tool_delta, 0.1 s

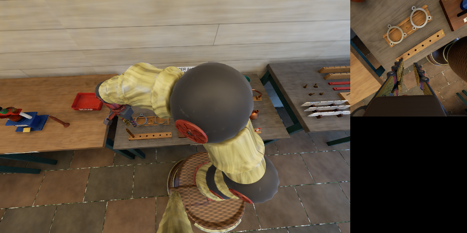R -246 638 295, 1 100 0, 90 -1 -45, 26. Base. Camera 872, 0 88 47, 100 0 0

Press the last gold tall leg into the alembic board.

R476462511501499500500 B500500500
